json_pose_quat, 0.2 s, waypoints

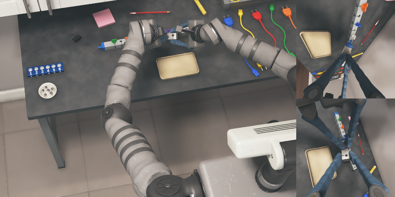R 763 22 125, 54 40 -74, 84 -16 52, 24. L 772 66 131, 41 -46 -78, 89 4 45, 1. Camera -281 392 1720, 44 -12 -89, -22 -98 2
{"right": {"position": [0.763, 0.022, 0.125], "rotation": [0.046, 0.671, 0.648, 0.357], "gripper": 0.024}, "left": {"position": [0.772, 0.066, 0.131], "rotation": [0.328, 0.692, 0.643, -0.007], "gripper": 0.001}}

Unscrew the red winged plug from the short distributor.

{"right": {"rotation": [0.047, 0.672, 0.647, 0.358], "gripper": 0.000}, "left": {"position": [0.772, 0.066, 0.132], "rotation": [0.315, 0.501, 0.800, -0.094], "gripper": 0.000}}
